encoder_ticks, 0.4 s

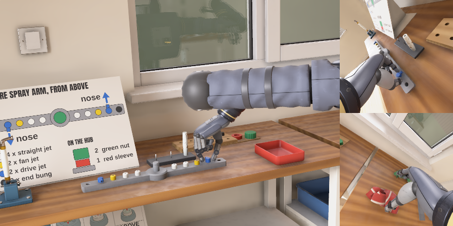R joints 87 40 -62 108 -118 98 -122, 559 -155 1051, 0 0 -100, 100 0 0, 96, tips 15 -12 123, 21 106 124, 4 106 125, -13 107 122, -28 104 102. L joints 84 63 -98 102 54 -99 123, 509 437 832, 0 0 -100, -12 -99 0, 9, tips 15 -30 124, 15 -63 126, 6 -44 72, -10 -40 64, -22 -39 57. Torso joints 615. Base. Camera -806 761 1314, 96 -16 -24, -18 -98 -6
3040,2502,1341,3274,703,3168,664,96,15,-12,123,21,106,124,4,106,125,-13,107,122,-28,104,102,3002,2768,938,3207,2657,925,3452,9,15,-30,124,15,-63,126,6,-44,72,-10,-40,64,-22,-39,57,615,0,0,2048

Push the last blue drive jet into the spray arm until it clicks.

3040,2502,1341,3275,703,3168,664,96,15,-12,123,21,106,124,4,106,125,-13,107,122,-28,104,102,3008,2770,942,3211,2660,918,3447,11,15,-29,124,15,-64,126,6,-43,74,-10,-40,66,-22,-39,59,615,0,0,2048
